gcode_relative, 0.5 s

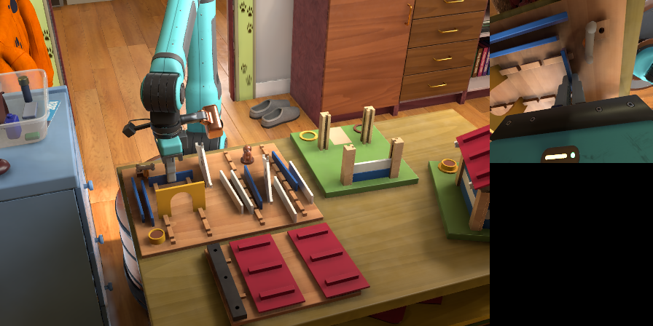R 435 -253 32, 0 0 -100, -98 19 0, 5. Camera 1525 -630 839, -73 39 -56, 47 88 -1

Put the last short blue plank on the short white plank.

G91 G1 X7.3 Y13.6 Z86.0 A0.0 B0.0 C0.0 S0.0
